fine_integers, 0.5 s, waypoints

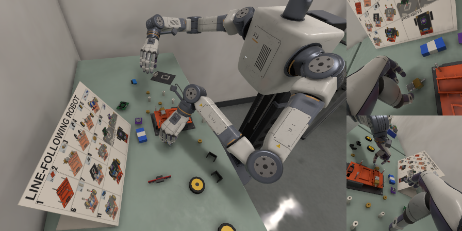R 537 -197 188, 12 32 -94, 35 87 34, 96, tips 15 -12 123, 21 106 124, 4 106 125, -13 107 122, -28 104 102. L 529 132 53, 0 0 -100, -90 -43 0, 27, tips 15 -18 124, 15 -76 126, 7 -44 74, -10 -41 66, -22 -39 59. Base. Camera 646 549 657, -20 -65 -73, -97 25 4
53732,-19737,18820,5733,29796,5246,9600,1501,-1209,12305,2109,10570,12422,396,10637,12530,-1254,10677,12160,-2813,10443,10219,52859,13191,5298,26570,-16702,-35,2688,1483,-1783,12440,1531,-7567,12557,656,-4374,7379,-985,-4053,6557,-2172,-3892,5935,0,0,0

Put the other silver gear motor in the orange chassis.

53729,-19750,18822,5730,29797,5245,9600,1492,-1200,12307,2113,10562,12425,393,10631,12533,-1256,10666,12164,-2813,10435,10223,52900,12892,3091,26992,-16058,-19,1825,1483,-2283,12440,1532,-6869,12560,657,-4427,7335,-987,-4054,6538,-2143,-3900,5879,-1,-11,0
